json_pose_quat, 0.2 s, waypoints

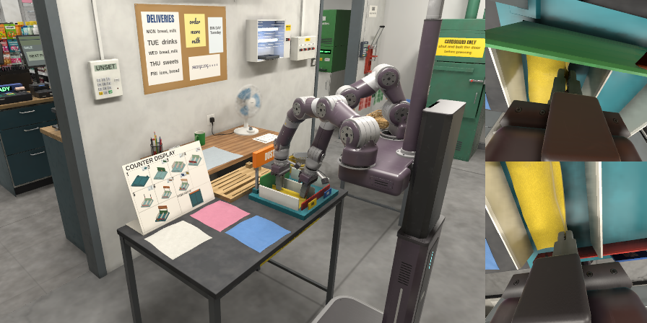R 370 3 63, 23 1 -97, 0 -100 -1, 2. L 507 1 59, 0 0 -100, 1 -100 0, 9. Base. Camera -387 1314 832, 61 -70 -37, -76 -65 -1
{"right": {"position": [0.370, 0.003, 0.063], "rotation": [0.003, -0.993, 0.000, -0.115], "gripper": 0.002}, "left": {"position": [0.507, 0.001, 0.059], "rotation": [0.002, -1.000, -0.004, -0.002], "gripper": 0.009}, "base": [0.000, 0.000, 0.000]}

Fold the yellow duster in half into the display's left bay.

{"right": {"position": [0.370, -0.006, 0.053], "rotation": [0.003, -0.993, 0.000, -0.116], "gripper": 0.000}, "left": {"position": [0.507, -0.007, 0.050], "rotation": [0.000, -1.000, -0.003, -0.003], "gripper": 0.007}}
